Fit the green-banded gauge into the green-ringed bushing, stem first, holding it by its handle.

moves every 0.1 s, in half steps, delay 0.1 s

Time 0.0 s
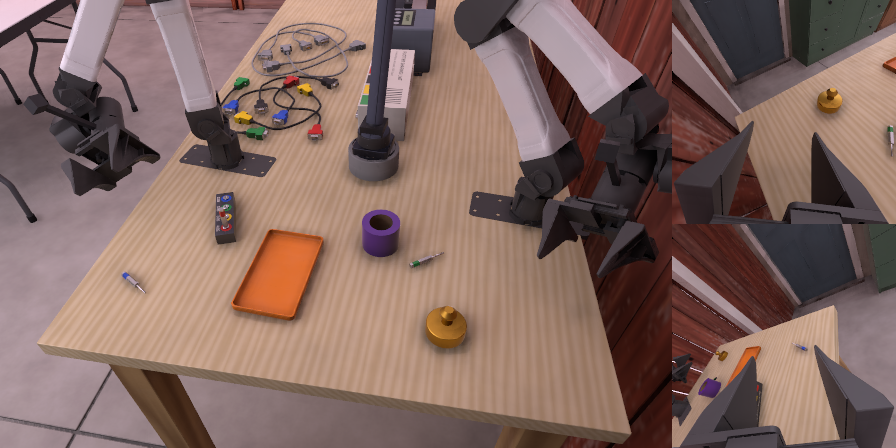C543 R401616403533534412410541482075 L567618352446553434434523572075

hold
L496500502498506496500
L490502504494514488500
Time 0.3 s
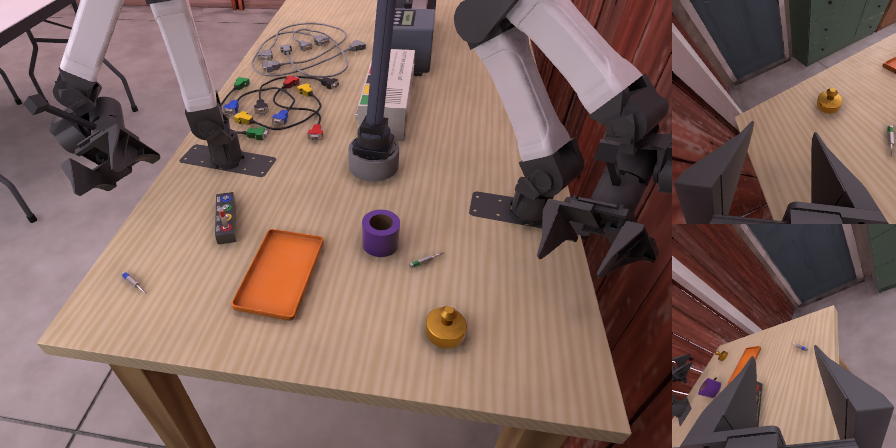C543 R401616403533534412410541482075 L567618352446553434434523572075

L480504504490526478500
L472504504484540466500
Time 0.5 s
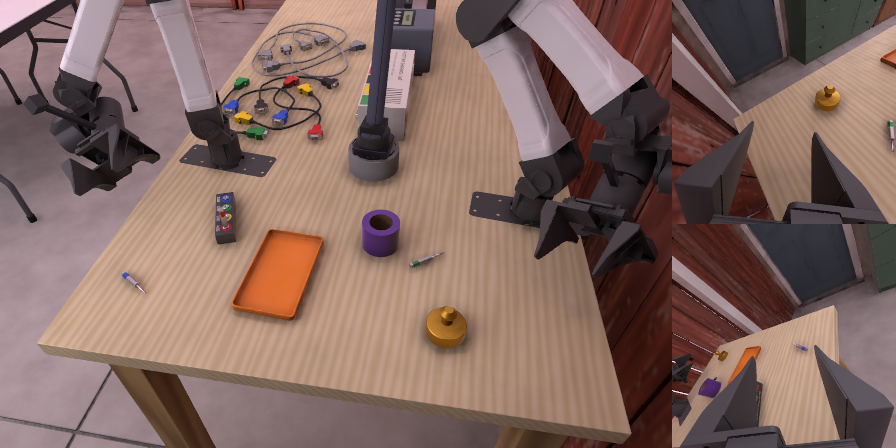C543 R401616403533534412410541482075 L566619353445553436440527575075

L470504504478550460500
L470506506476554458500
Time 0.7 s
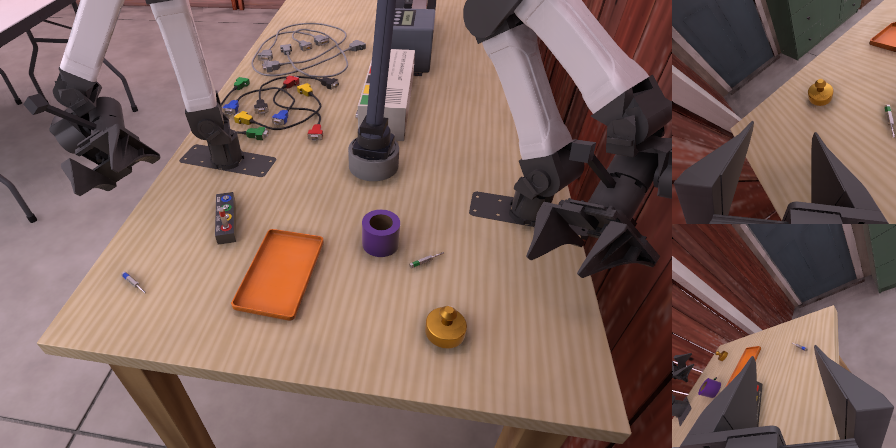C543 R401616403533534412410541482075 L563620354442556442455538581075

L470508508476554460500
L470508508474554462496
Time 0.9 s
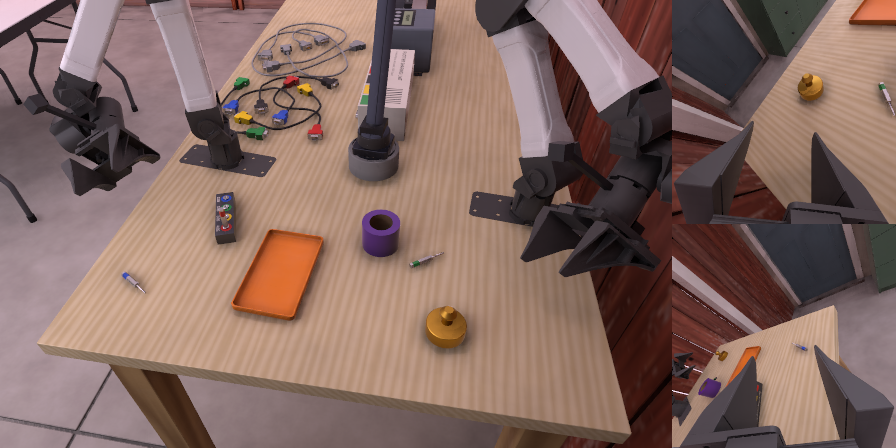C543 R401616403533534412410541482075 L559620355439560448477549584075

L470508508474554462500
L470508508472554464494
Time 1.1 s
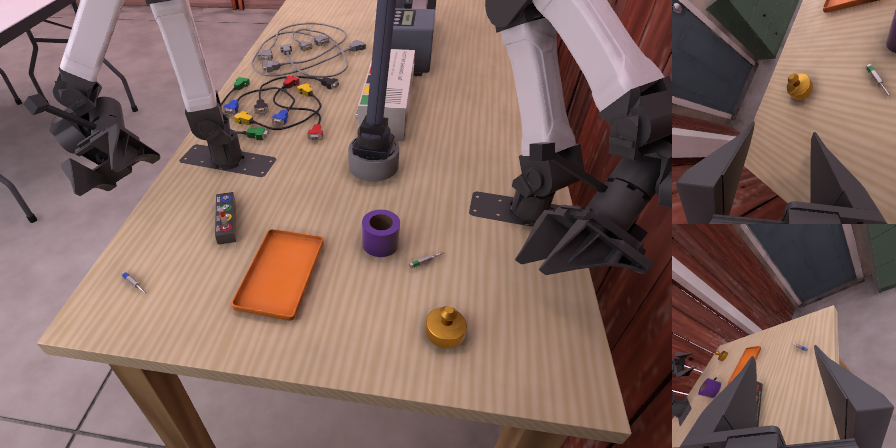C543 R401616403533534412410541482075 L556621356437563455499558582071

L472506508470554466500
L472508508470554466496
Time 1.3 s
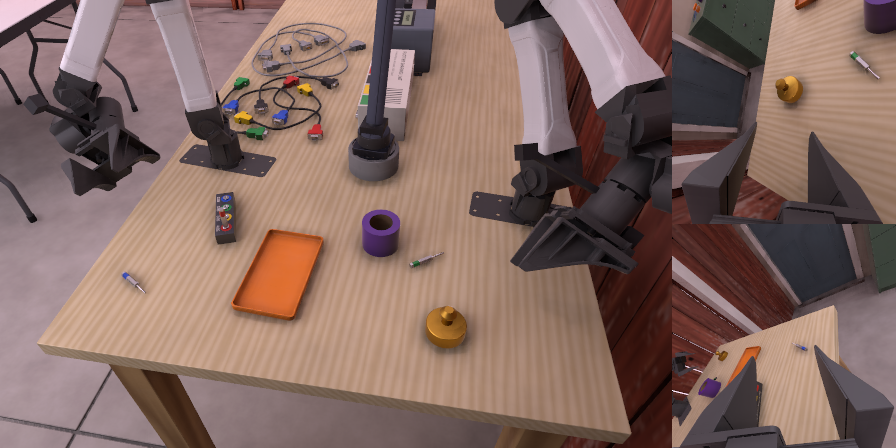C543 R401616403533534412410541482075 L553622358436566461521564574067

L474506506468554468500
L474506506468556470495
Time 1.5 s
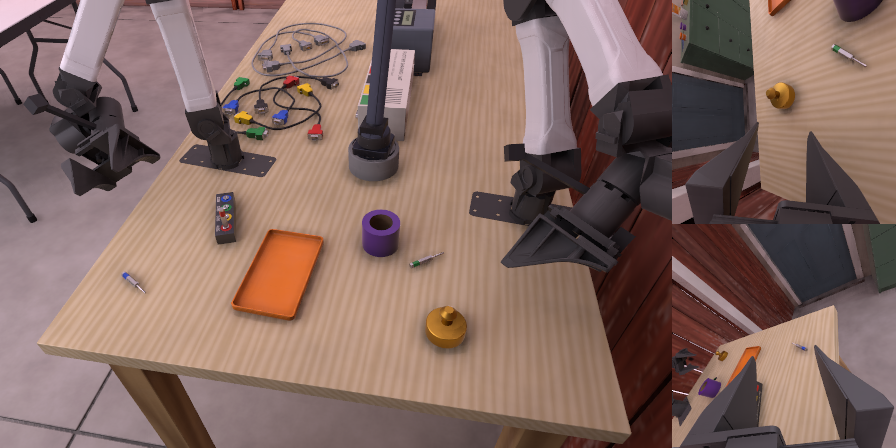C543 R401616403533534412410541482075 L550623360437570467541567562063

L476504506466556472500
L474504506466556474496
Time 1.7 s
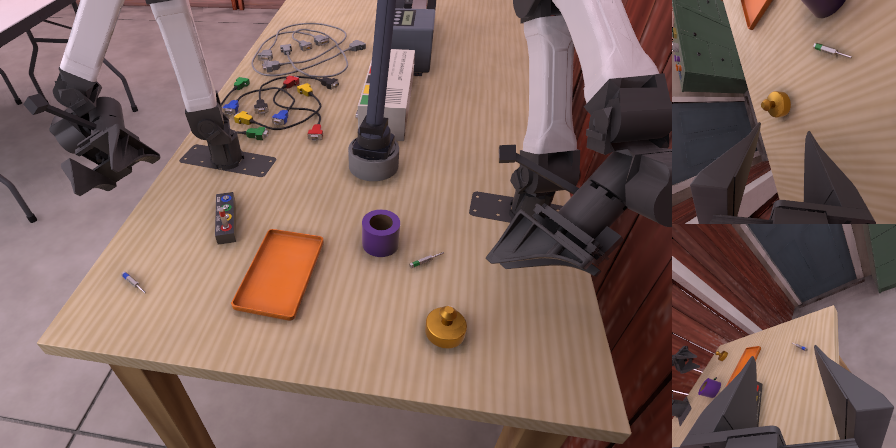C543 R401616403533534412410541482075 L547624361437573472558568545058

L476504508466556476500
L476504510464558476495
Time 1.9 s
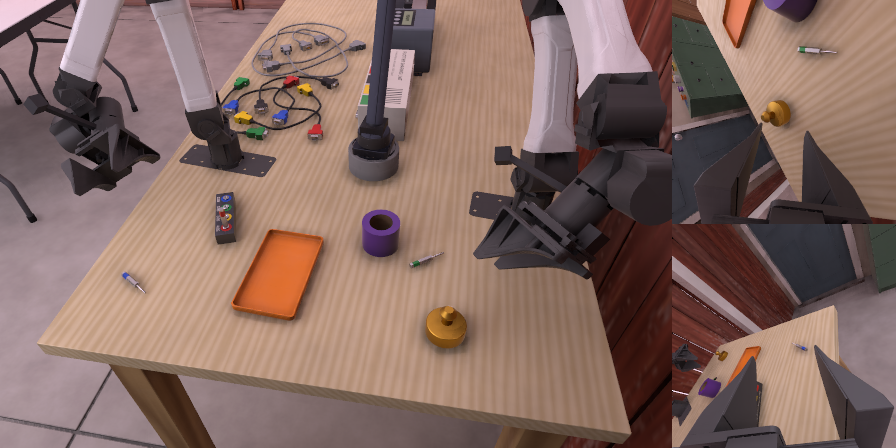C543 R401616403533534412410541482075 L545625363438575477571566525054

L478504510464558476500
L480504512464560478496
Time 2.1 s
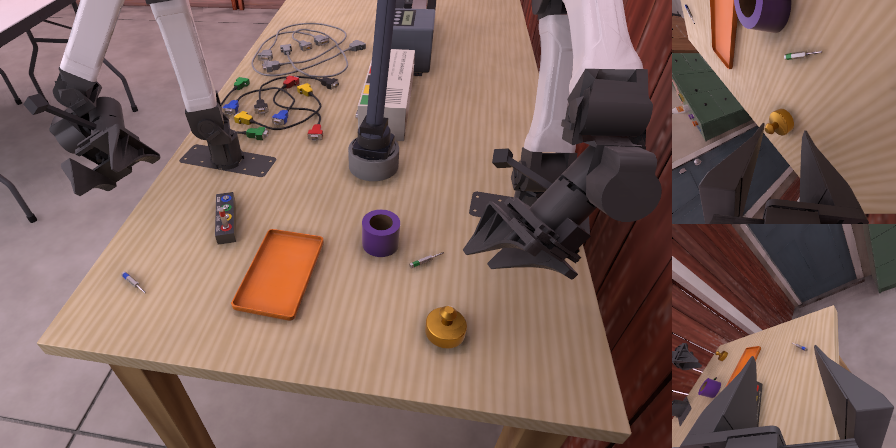C543 R401616403533534412410541482075 L543626365440577481578562503049

L480502514464560480500
L482502518466560482495
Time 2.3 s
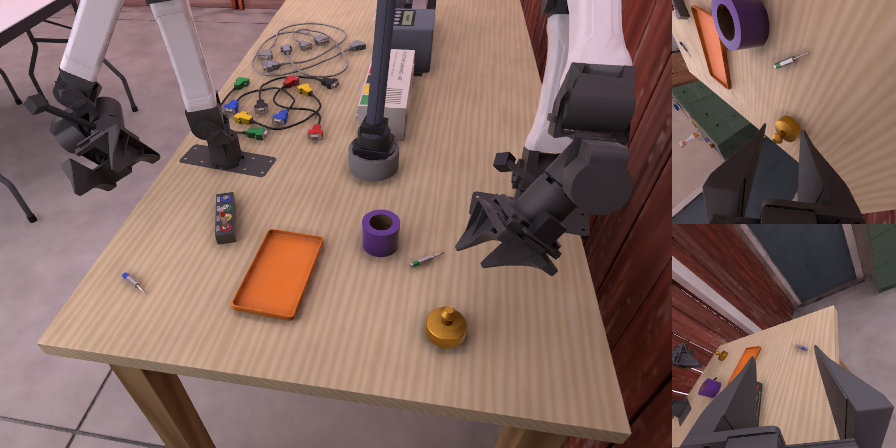C543 R401616403533534412410541482075 L541627367441579484581556480045

L482502520464560482500
L482500520464560484496
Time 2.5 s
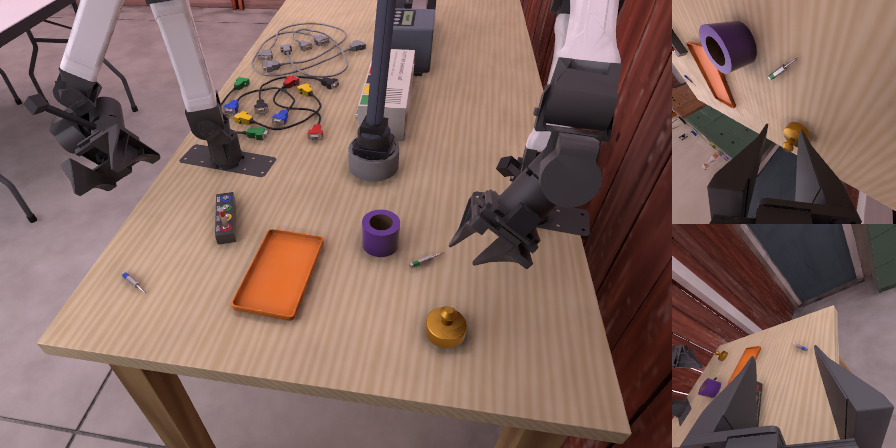C543 R401616403533534412410541482075 L539628369443581487579550463040

L482498520464560486500
L484500520464560486500
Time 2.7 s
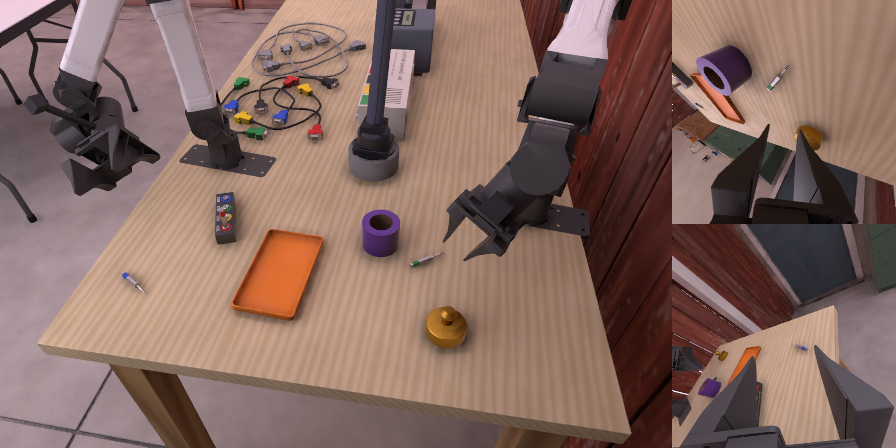C543 R401616403533534412410541482075 L537629372445583490568538438036

L484502522464560486500
L486504524466560488500
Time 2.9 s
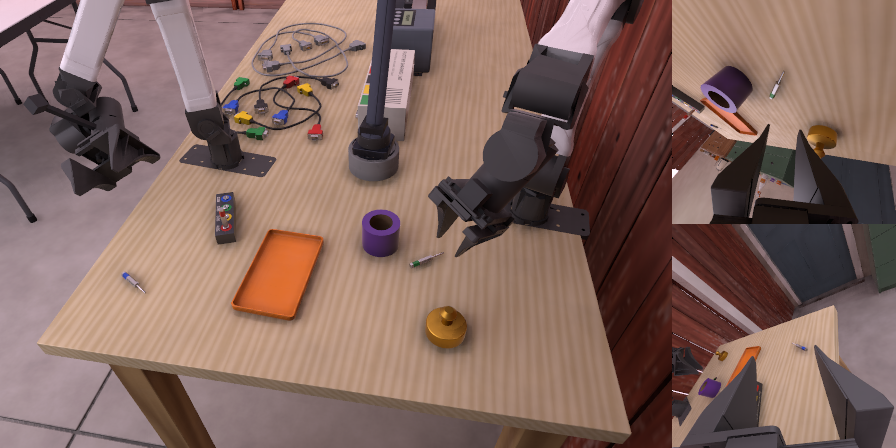C543 R401616403533534412410541482075 L536629375447585492555527421036

L486508524468558488500
L490514522472552490500
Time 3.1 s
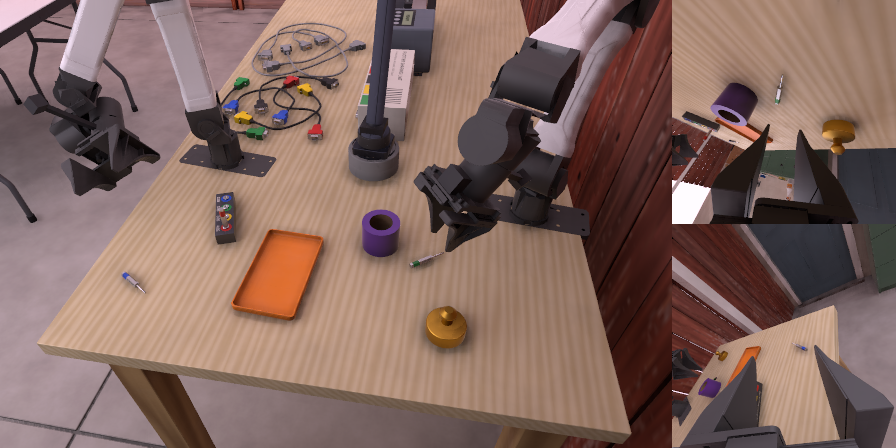C543 R401616403533534412410541482075 L534629377449586494538516409036

L494524518476542492500
L498530512484530494500
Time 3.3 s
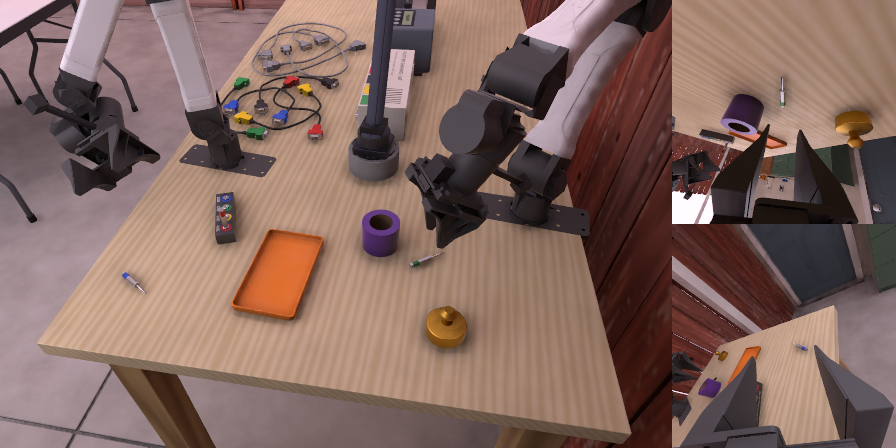C543 R401616403533534412410541482075 L533630379450587495522507403036

L498524506490516496500
L498514502
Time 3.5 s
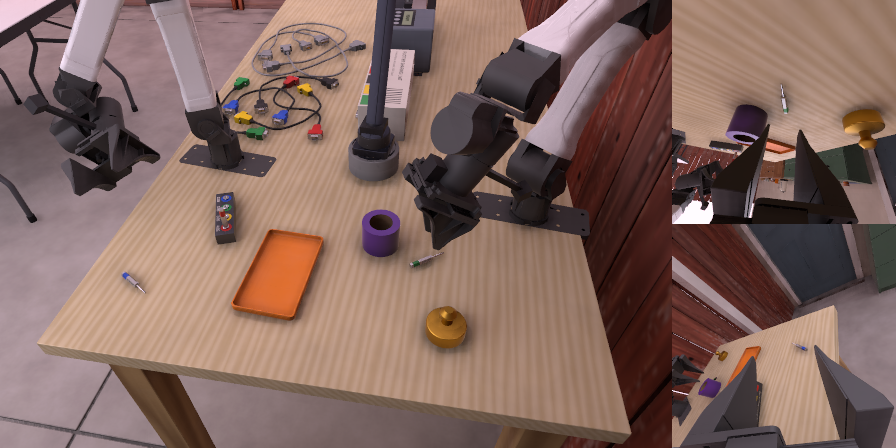C543 R401616403533534412410541482075 L533633380451587495514502401036

hold
L502508500498502498500
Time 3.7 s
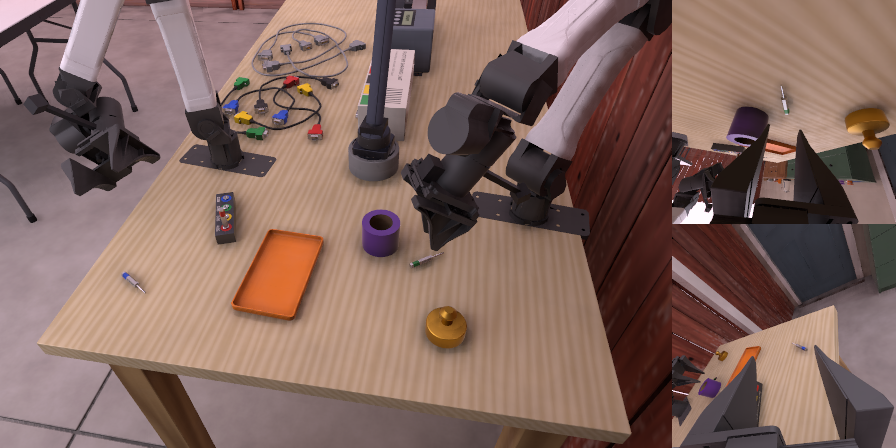C543 R401616403533534412410541482075 L532633380451587495513501401036

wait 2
L496518498500502496500
L488528496502504494500
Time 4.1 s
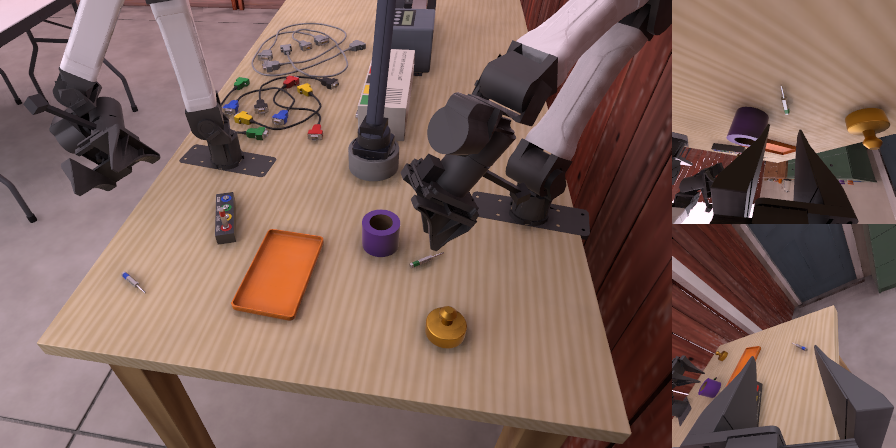C543 R401616403533534412410541482075 L532634381451587495512501401036

L486538496502506492500
L488542496502506492500
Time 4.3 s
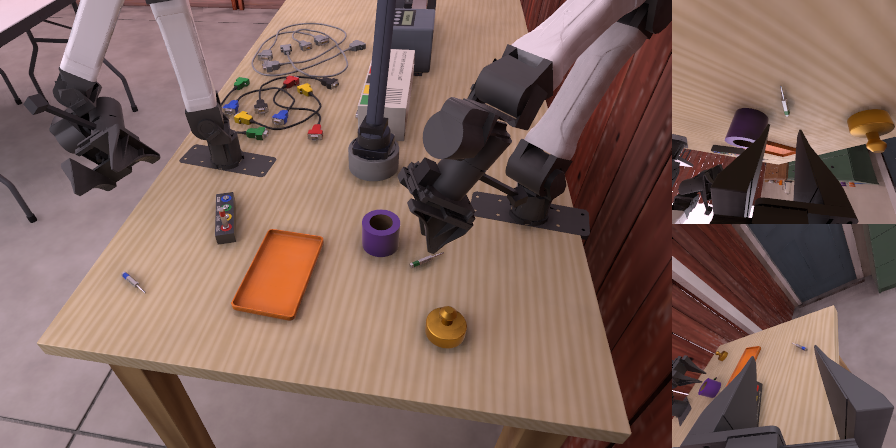C543 R401616403533534412410541482075 L531635380452588496512502401036

L490542498500506494500
L494540498500504494500
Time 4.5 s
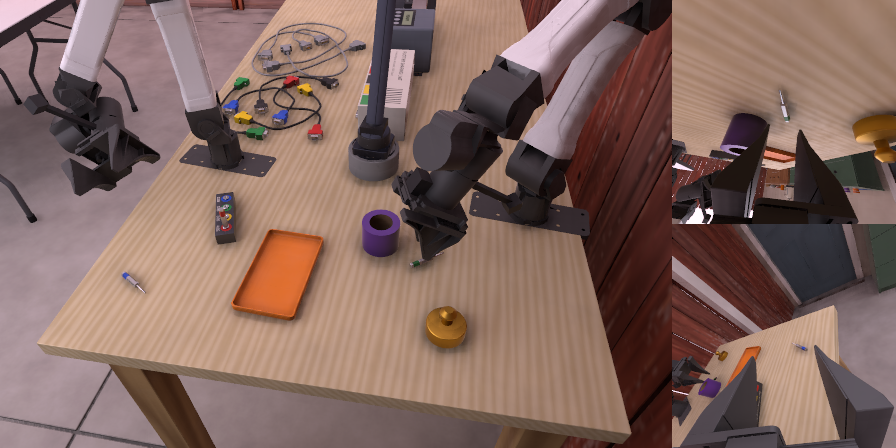C543 R401616403533534412410541482075 L529639380454589498510503401036

L498536500
L500532500
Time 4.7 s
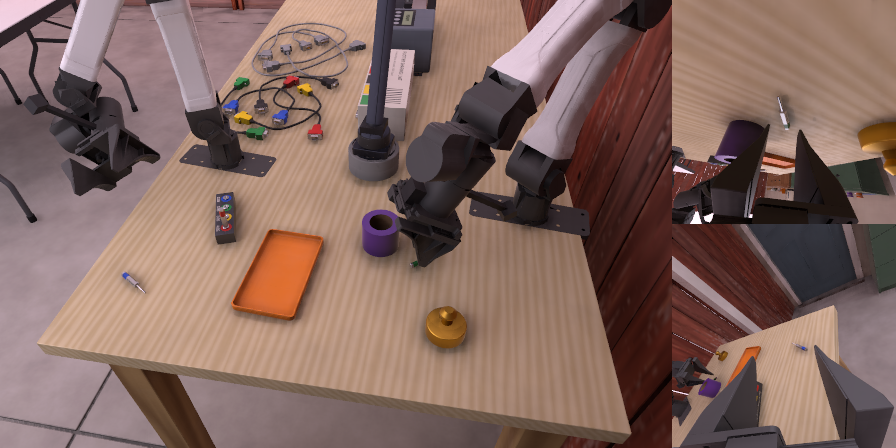C543 R401616403533534412410541482075 L528642380455590499509503400036

L502526502
L502520502
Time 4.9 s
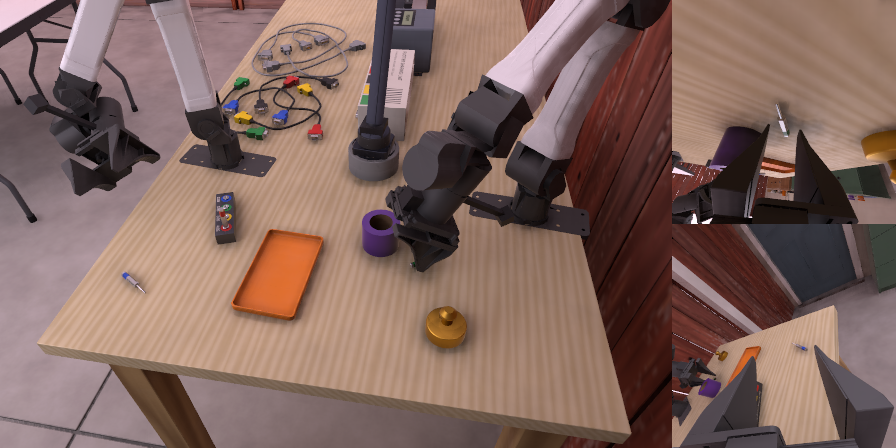C543 R401616403533534412410541482075 L528645380456590499509504400036

hold
L504522502498502498464
hold
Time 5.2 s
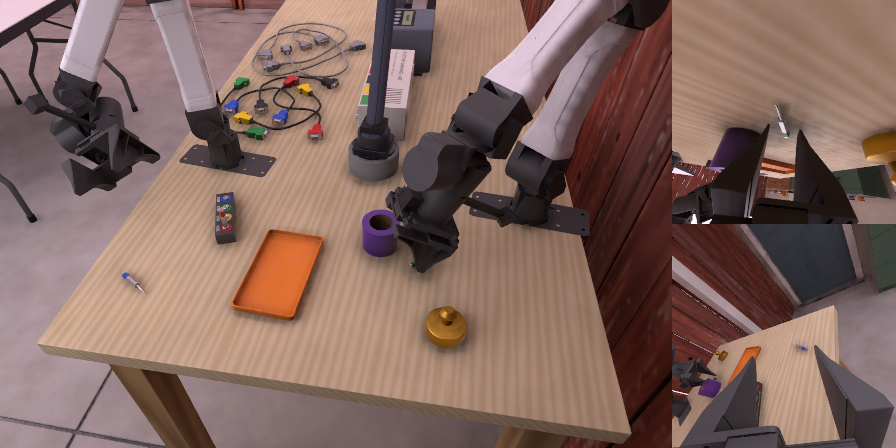C543 R401616403533534412410541482075 L528645380456590499509504400036

hold
hold
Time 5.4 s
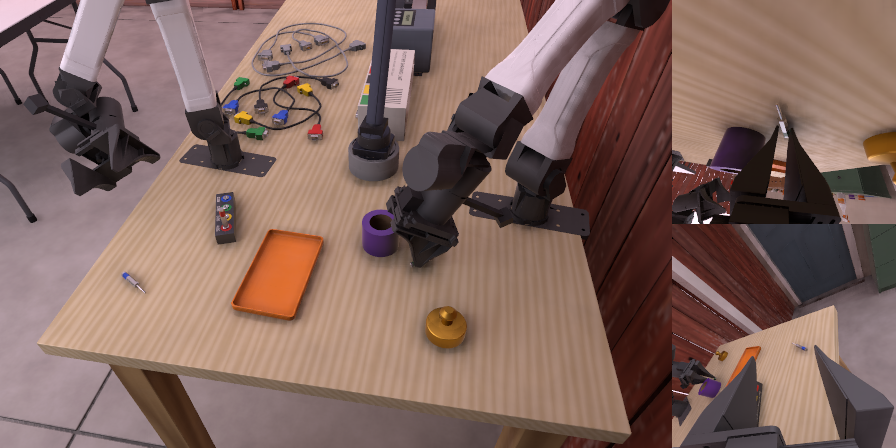C543 R401616403533534412410541482075 L528645380455589499509504400007

hold
L510520504
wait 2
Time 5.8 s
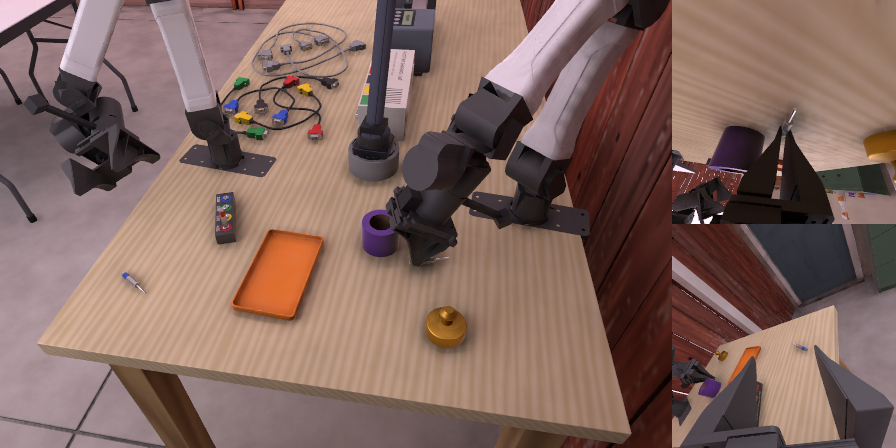C543 R401616403533534412410541482075 L527645379454589499509503400007

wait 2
L502492498498500500500
L496464494498502504500
L512446488498506504500
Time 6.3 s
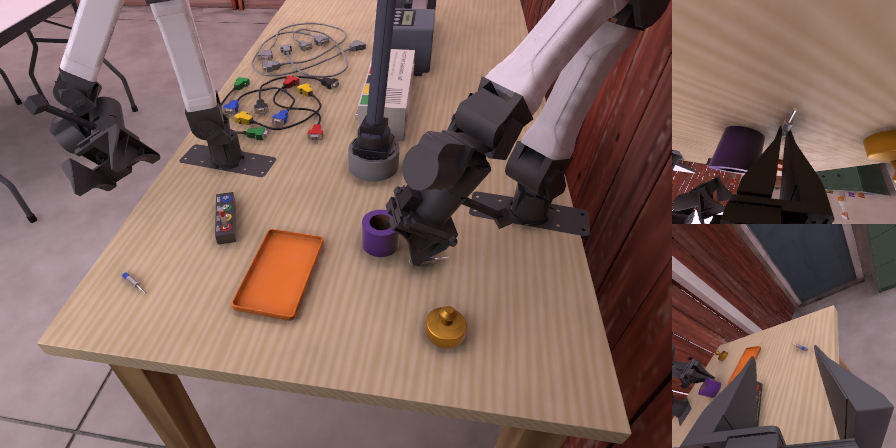C543 R401616403533534412410541482075 L528644380454589499509504400007

L528442478498514504500
L552450470500522506500
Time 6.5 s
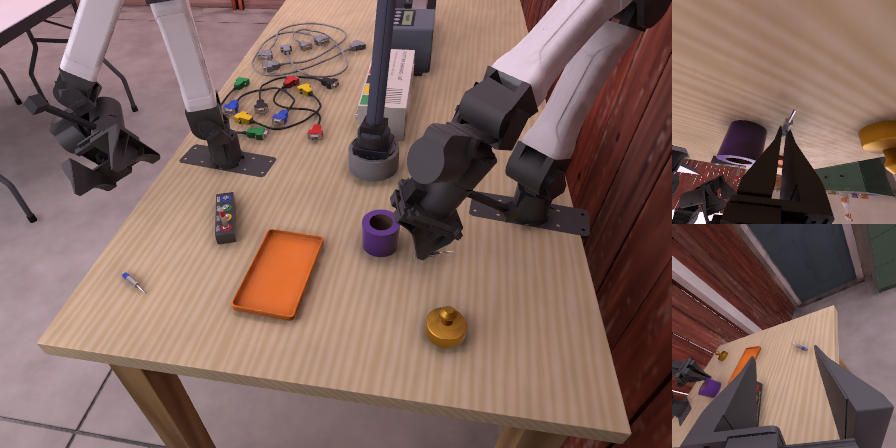C543 R401616403533534412410541482075 L529641380455589501507504400007

L566464468502528506500
L574476470504530508500
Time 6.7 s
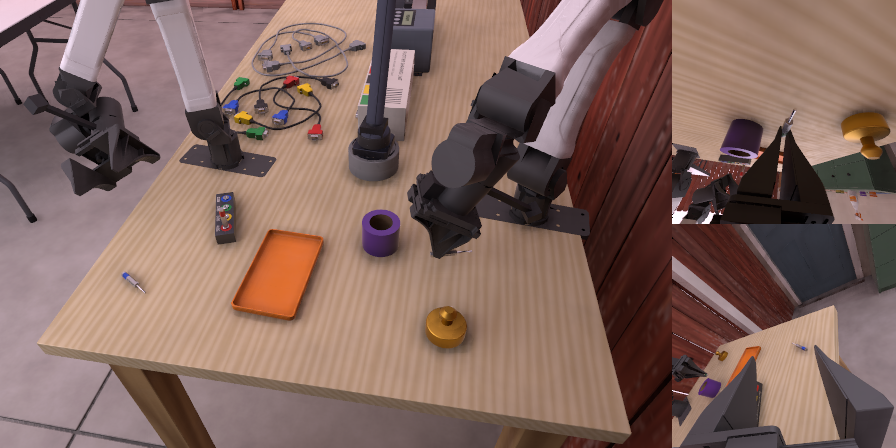C543 R401616403533534412410541482075 L536636376454589505498505400007

L574484470504530508500
L566496474504526508500
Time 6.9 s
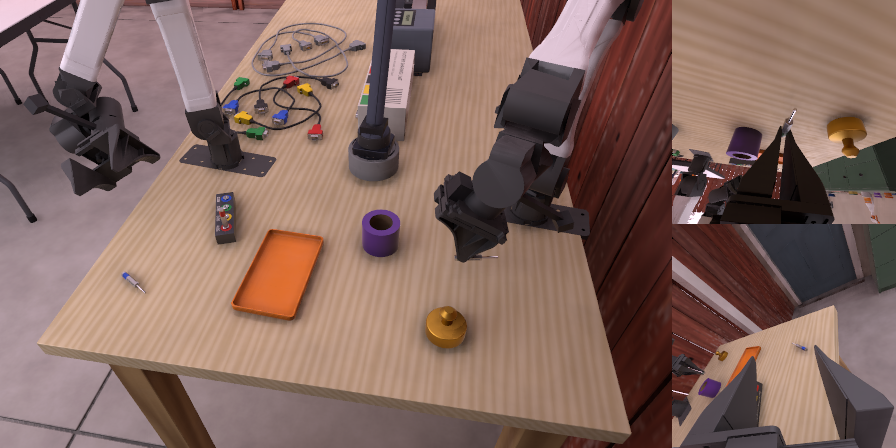C543 R401616403533534412410541482075 L544635373454588511488506401007

L556510478502524508500
L540524488502522508500
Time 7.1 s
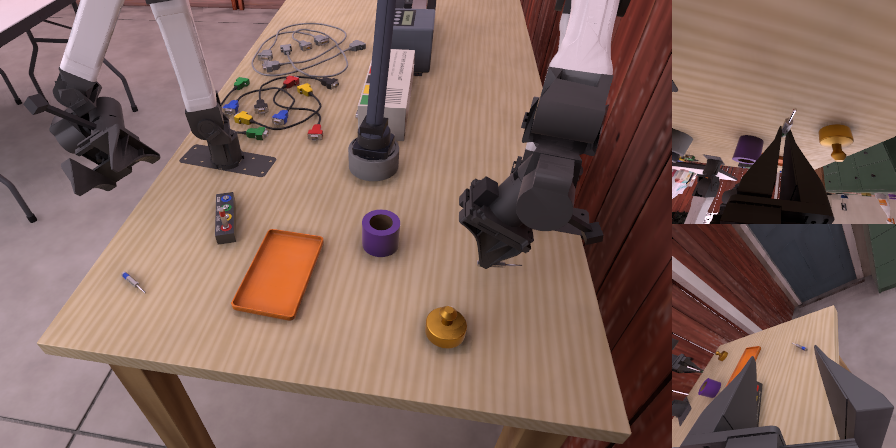C543 R401616403533534412410541482075 L551635371454587515480506402007

L526530492502518506500
L514534500504512504500
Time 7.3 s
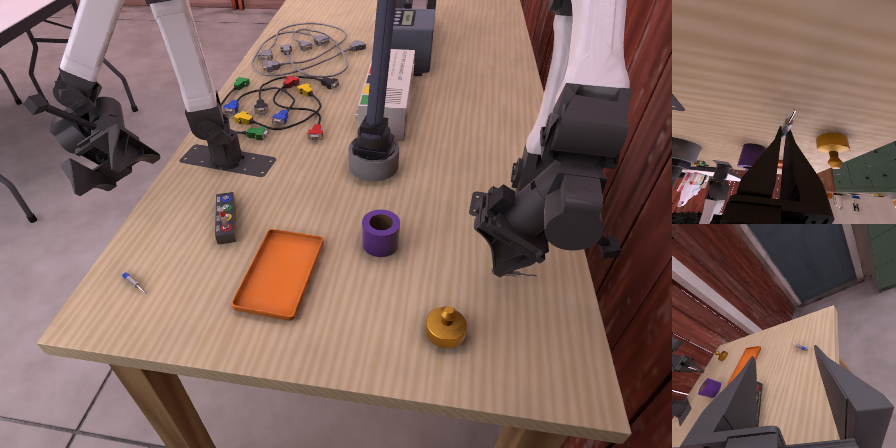C543 R401616403533534412410541482075 L554637369453587518473505404007

L508536508504510502500
L502530508
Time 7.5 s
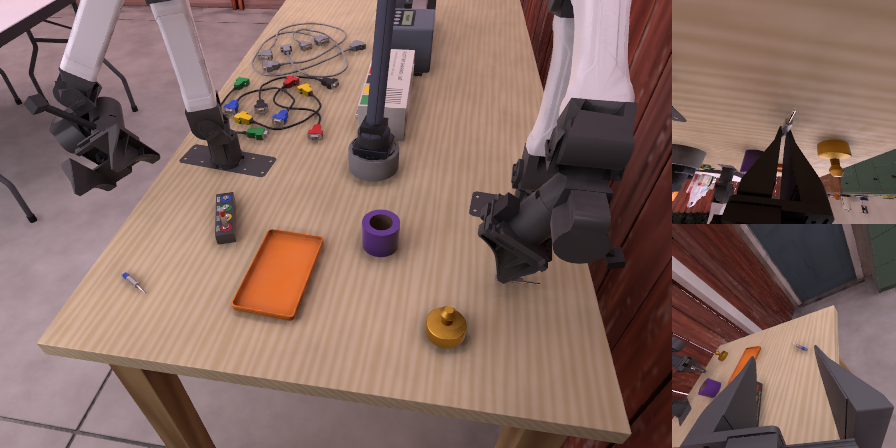C543 R401616403533534412410541482075 L556640369454586521469506405007

L498522506
L498514502
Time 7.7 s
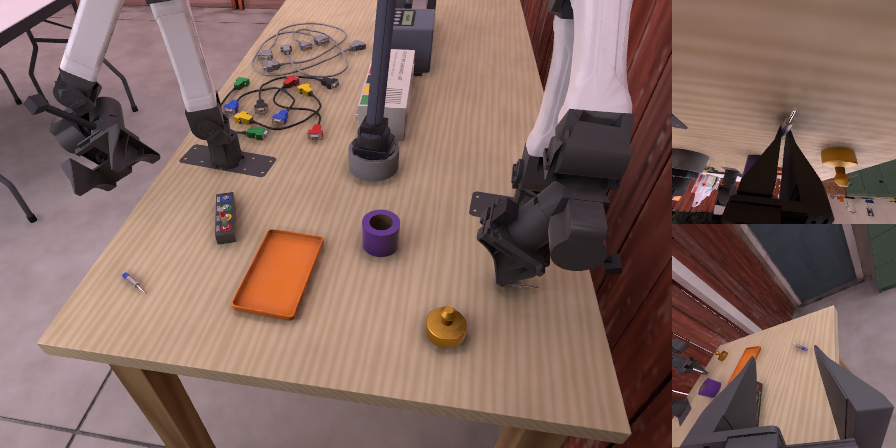C543 R401616403533534412410541482075 L556642369454586522467507406007

L500508502502500502529
hold
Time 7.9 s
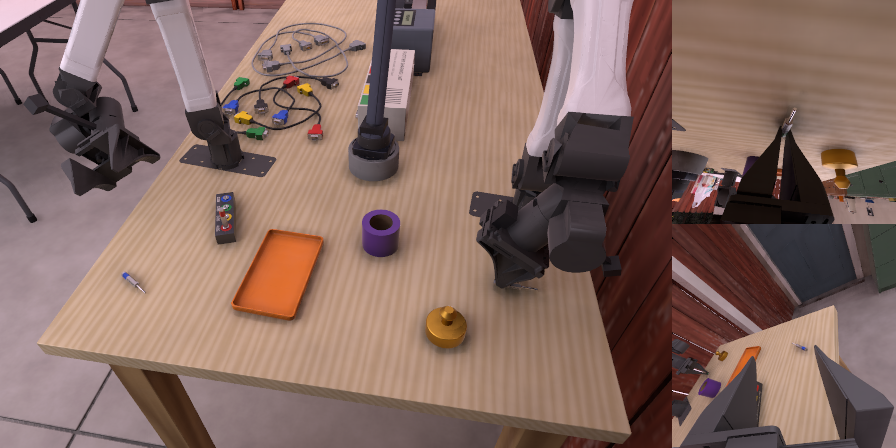C543 R401616403533534412410541482075 L556643369454586522467507406007

hold
hold
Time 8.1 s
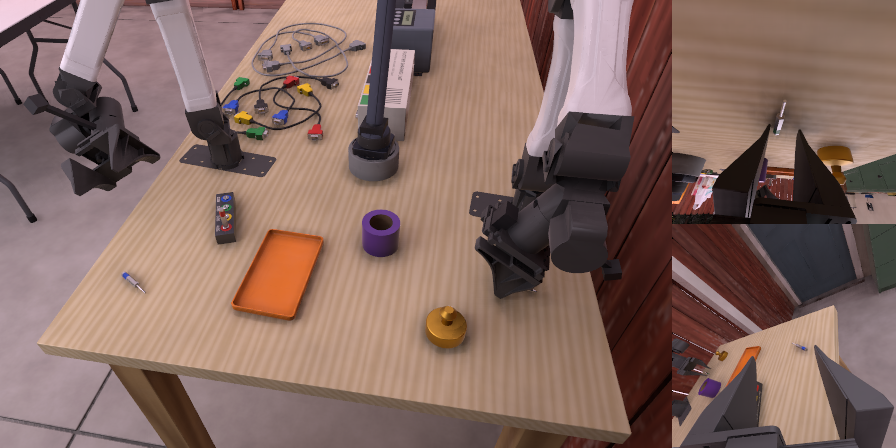C543 R401616403533534412410541482075 L555643368453586520467504406036

hold
hold
L502494510506500496500
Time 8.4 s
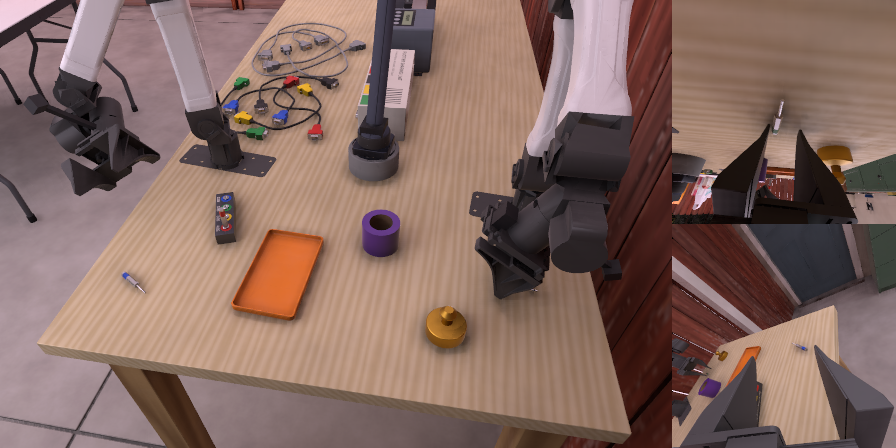C543 R401616403533534412410541482075 L555643368453586520467504406036

L502484504506500490500
L506480500510502472500
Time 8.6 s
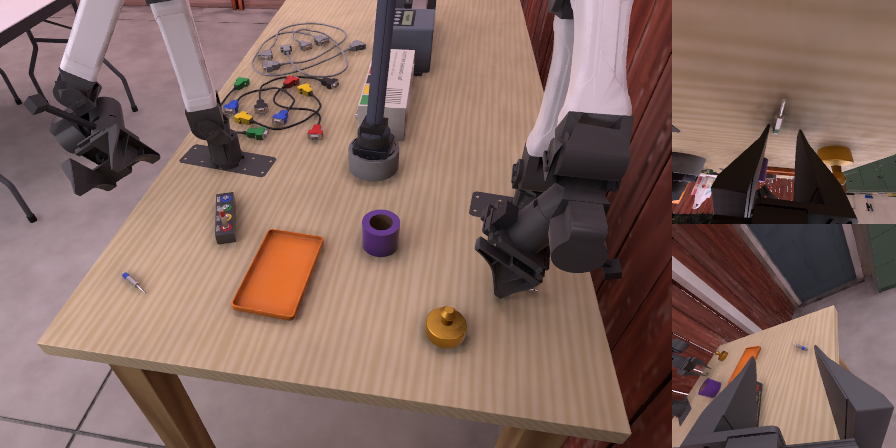C543 R401616403533534412410541482075 L555643368454586521467505406036

L506484496512504452500
L508488496510506440500
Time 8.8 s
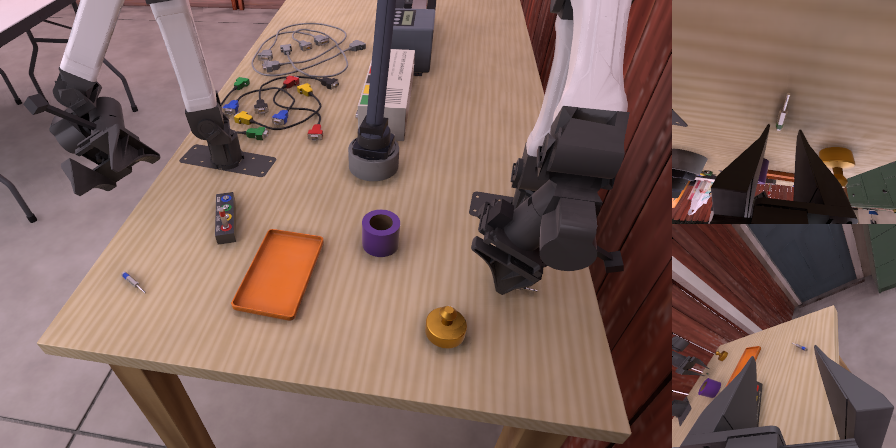C543 R401616403533534412410541482075 L556641369464590525467512407036

L508490498506506438500
L510490496500506440500
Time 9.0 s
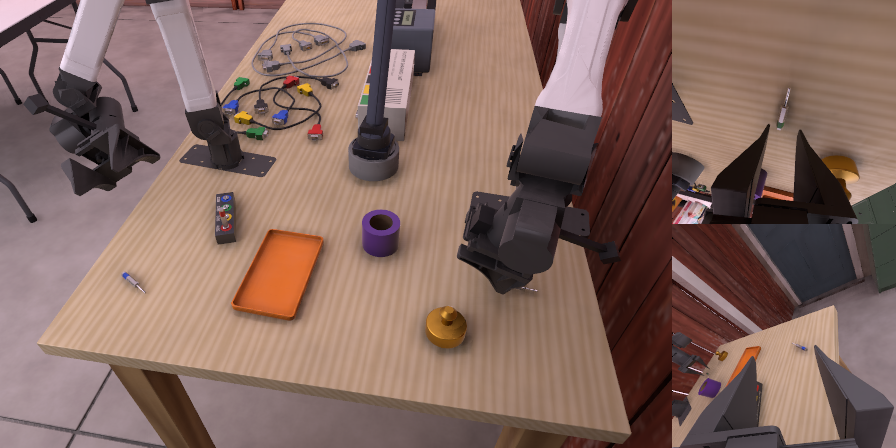C543 R401616403533534412410541482075 L557640368479594528468520408036

L510490494492506438500
L508488492484508440500
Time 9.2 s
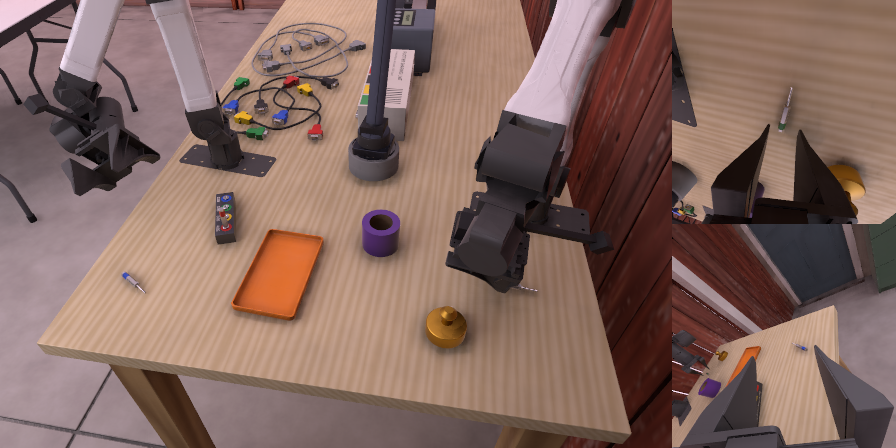C543 R401616403533534412410541482075 L558639368504596528471528409036

L506488492478510442500
L506486490472512446500
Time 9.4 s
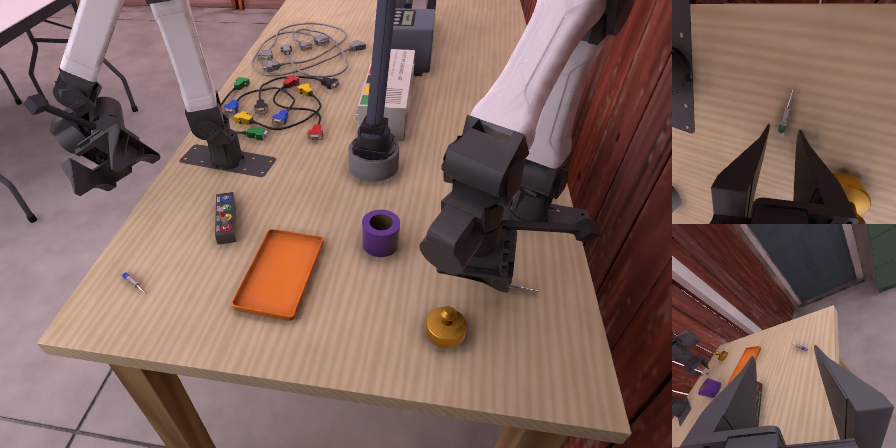C543 R401616403533534412410541482075 L559638367524594522474528408036

L506486490468516450500
L504486488466516458500
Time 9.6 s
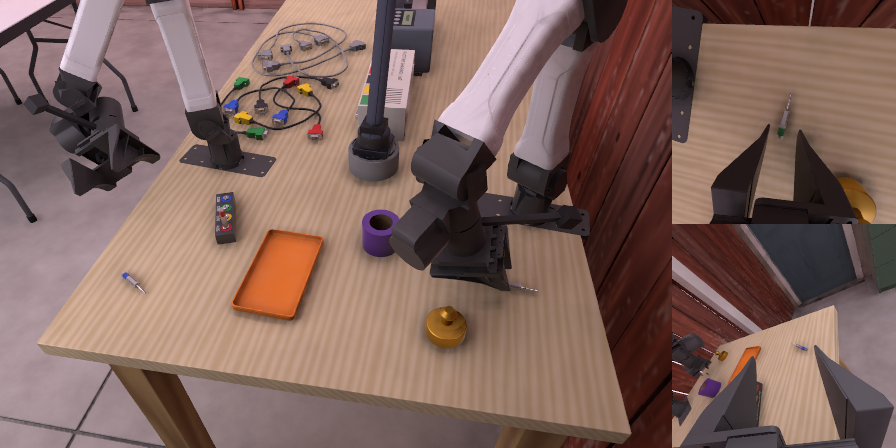C543 R401616403533534412410541482075 L560637367542590511474523406036

L502488488466516466500
L506488492474514474500
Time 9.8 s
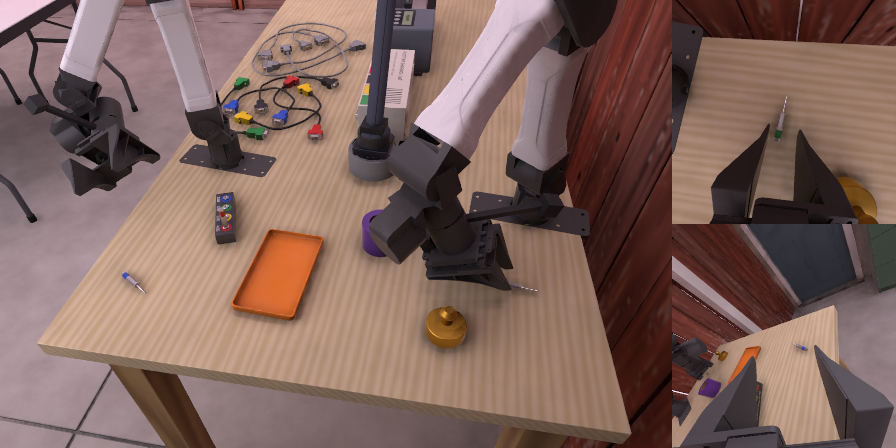C543 R401616403533534412410541482075 L560636365553585498471516405036

L508492496482510480500
L508496500490504488500
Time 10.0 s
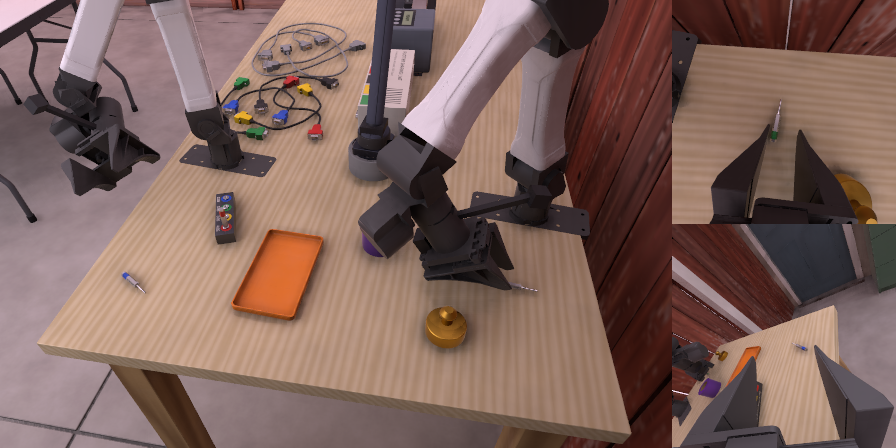C543 R401616403533534412410541482075 L560635364558580488468509406036

hold
hold
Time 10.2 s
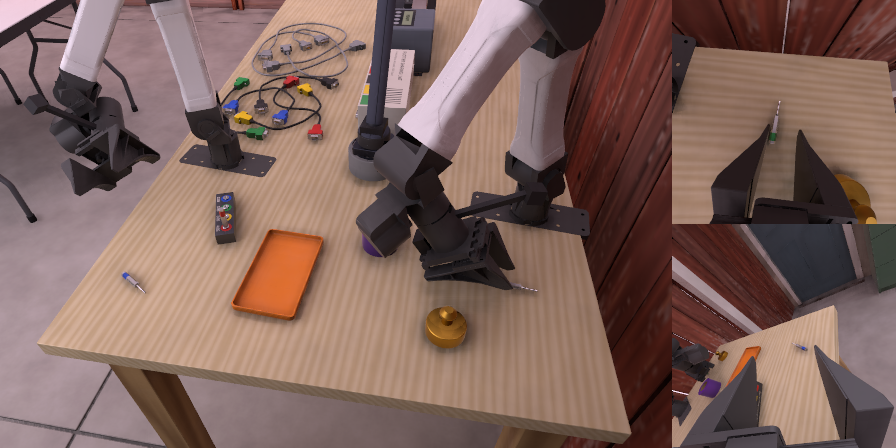C543 R401616403533534412410541482075 L560635364560579485467507406036

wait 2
L512512508500498496500
L516524514500496498500
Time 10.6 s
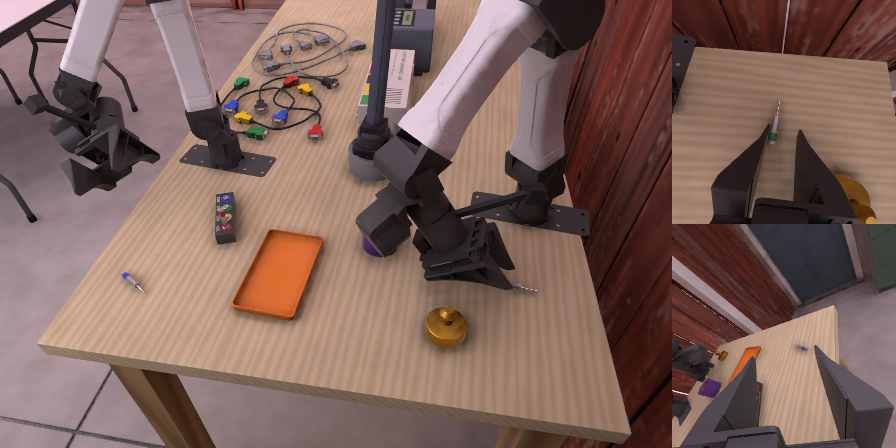C543 R401616403533534412410541482075 L560635364560579485468507406036

L516530514
L512532512502498500500
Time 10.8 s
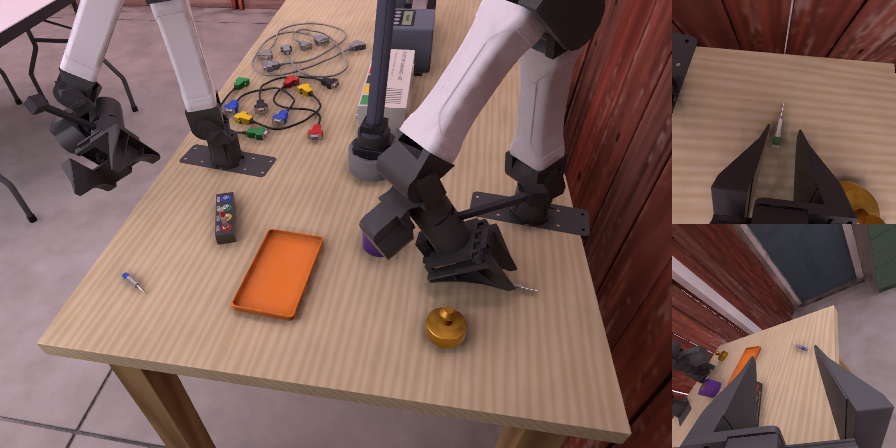C543 R401616403533534412410541482075 L562637365560578486469507405036

L508532510502498500500
L506530510
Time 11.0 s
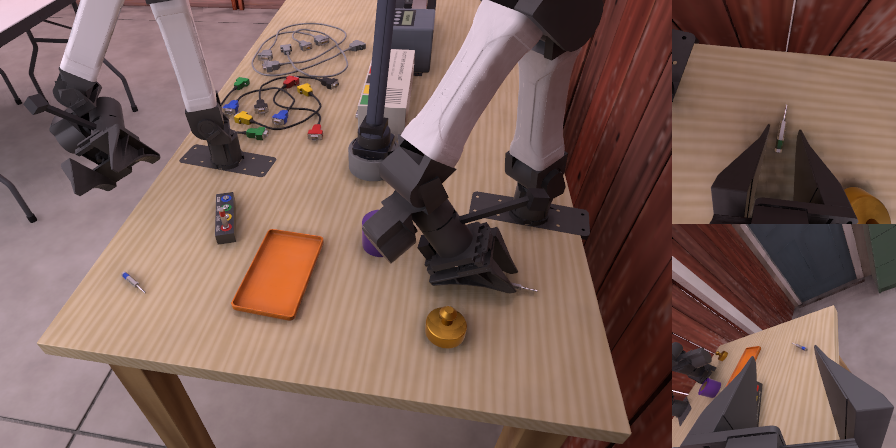C543 R401616403533534412410541482075 L563639366560579486469508405036

L504524506
L504520506
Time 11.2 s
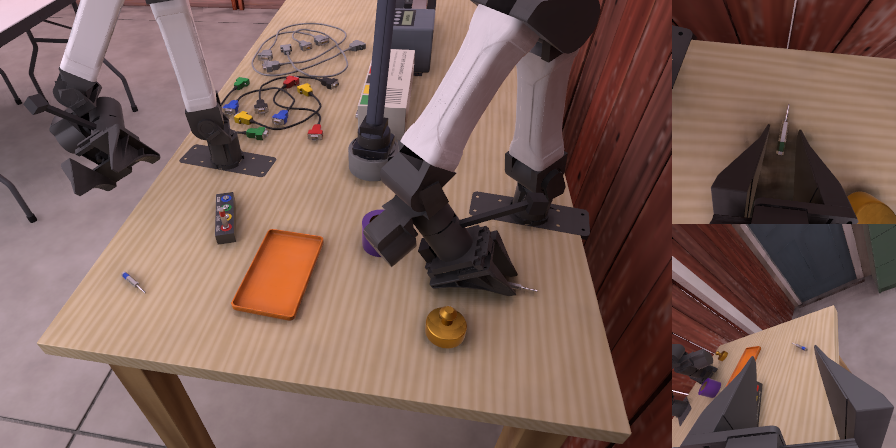C543 R401616403533534412410541482075 L563641366561578486469507405036

hold
L504522506502496500464
hold
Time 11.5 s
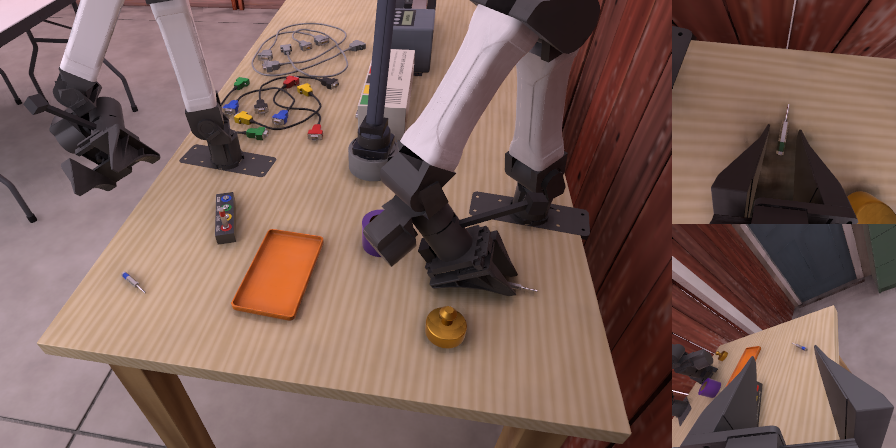C543 R401616403533534412410541482075 L563641366561578486469507405036

hold
hold
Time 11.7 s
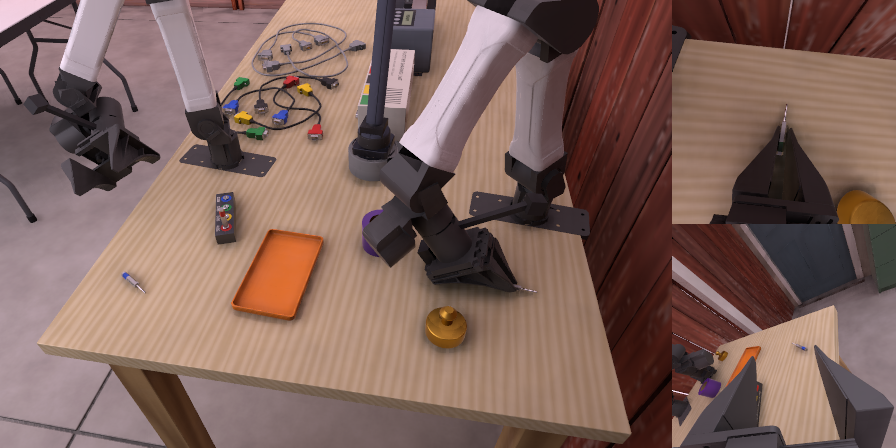C543 R401616403533534412410541482075 L563641365561578484468506405008

L504520514506496502500
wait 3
L498500506502498504500
L490478498496500506500
